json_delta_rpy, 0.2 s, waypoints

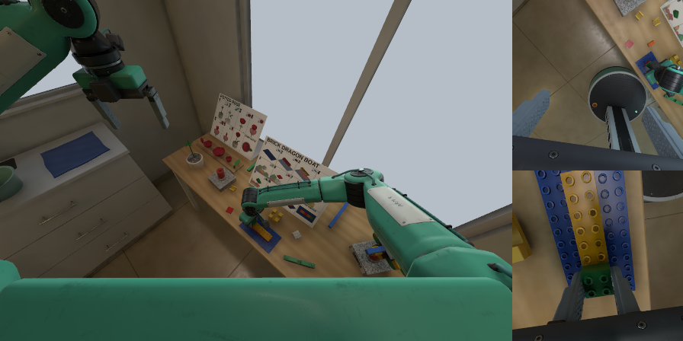R 463 17 47, 0 -1 -100, -74 67 0, 31. L 491 287 577, 0 0 -100, 0 -100 0, 110. Base. Camera 133 2 826, 64 0 -77, 0 -100 0

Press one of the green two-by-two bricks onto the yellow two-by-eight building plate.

{"right": {"position": {"x": -0.3, "y": -0.2, "z": -1.1}, "grip": 0.43}, "left": {"position": {"x": -0.6, "y": 0.0, "z": 0.4}, "rotation": {"roll": 0.0, "pitch": -0.1, "yaw": 0.0}}, "base": {"forward": 0.1, "left": 0.1, "turn_left": 0.0}}
